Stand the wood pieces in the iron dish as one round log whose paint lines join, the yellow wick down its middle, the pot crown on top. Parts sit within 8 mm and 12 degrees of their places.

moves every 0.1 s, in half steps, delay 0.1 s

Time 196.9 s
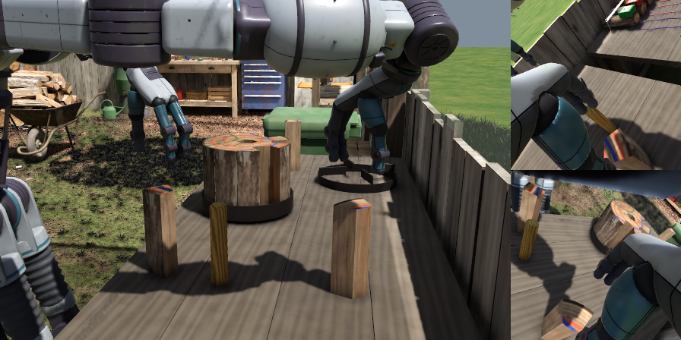C515 R545557481500600500447500585087t521504653i530611655m506611655e454499446 L451557503501600500426501567090t521497653i530387655m505387654e469473626

hold
hold
L500512500t500497500i500503500m500504500
L501528502t500495500i500504500m500505500
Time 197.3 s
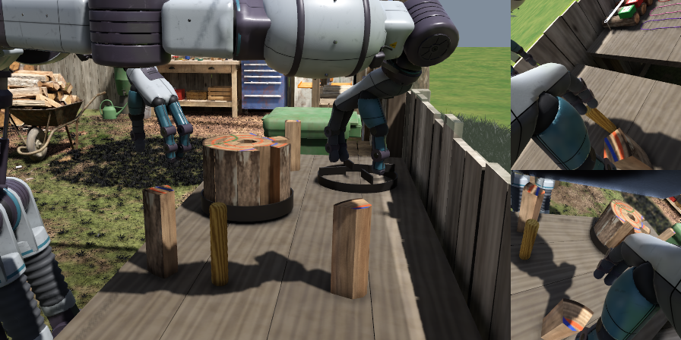C515 R545557481500600500447500585087t521504653i530611655m506611655e454499446 L451557502501600499426501567090t521497653i530387655m505387654e469474627

L501550502i500504500m500505500
L501564502t500495500i500504500m500505500e507542491
L500568500t500496500i500504500m500505500e507542489
L499562498t500496500i500504500m500505500
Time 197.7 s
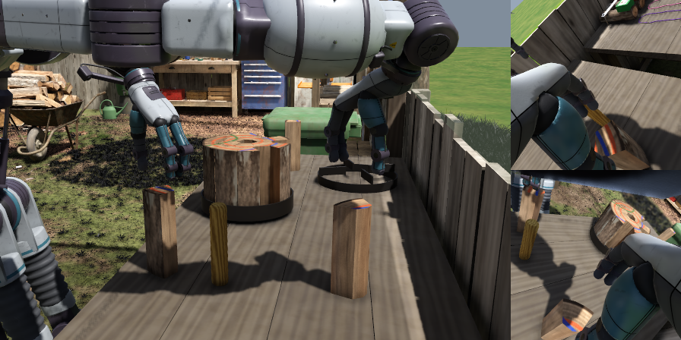C515 R545557481500600500447500585087t521504653i530611655m506611655e454499446 L451569503501600500426501567078t521492653i530392655m505394655e470480626

L499548498t500496500i500505500m500505500
L500534500t500496500i500504500m500505500
L501518502t500496500i500505500m500505500
Lt500496500i500505500m500505500
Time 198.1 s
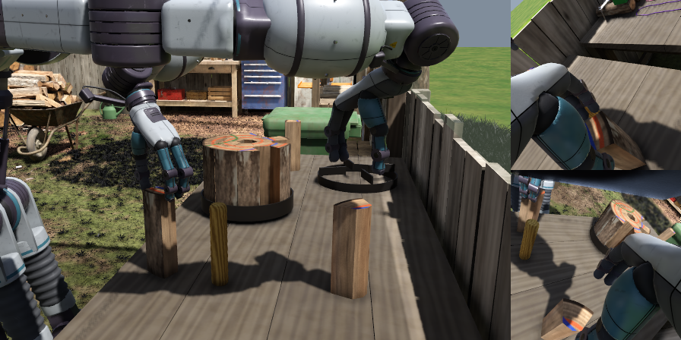C515 R545557481500600500447500585087t521504653i530611655m506611655e454499446 L451578503501600500426501567069t521487653i530397655m506399655e471488624

Lt500496500i500505500m500505500
Lt500496500i500505500m500505500
Lt500496500i500505500m500505500
Lt500496500i500505500m500505500
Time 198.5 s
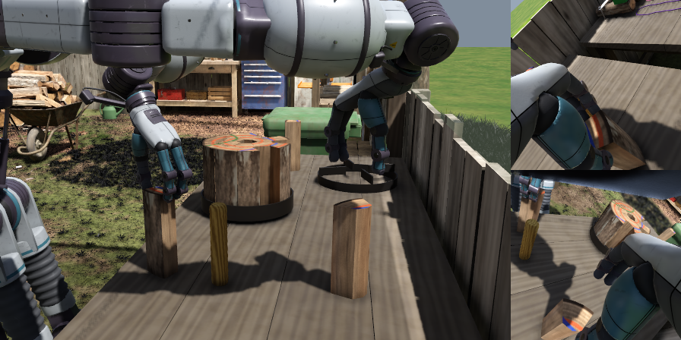C515 R545557481500600500447500585087t521504653i530611655m506611655e454499446 L451578503501600500426501567057t521482653i529404655m506406655e471489624

Lt500496500i500505500m500505500
Lt500496500i500506500m500505500
Lt500494499i500504499m500502499
Lt502480497i500511498m500505498
Lt503467492i500519495m501509496
Lt503465491i500522494m501511496
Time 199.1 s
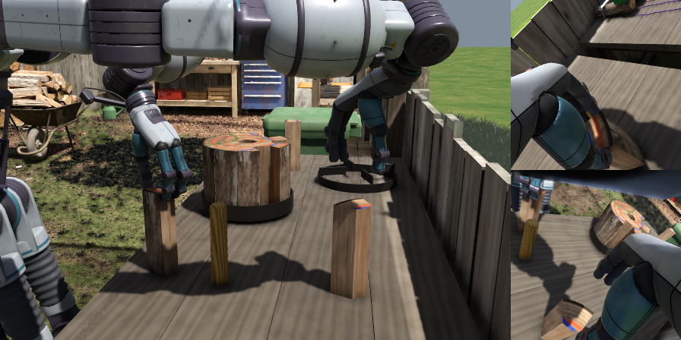C515 R545557481500600500447500585087t521504653i530611655m506611655e454500446 L451578503501600499426501567048t521478653i529409655m506411654e471489624

Lt503464491i500524494m501513496
Lt503465491
hold
hold
L500488500
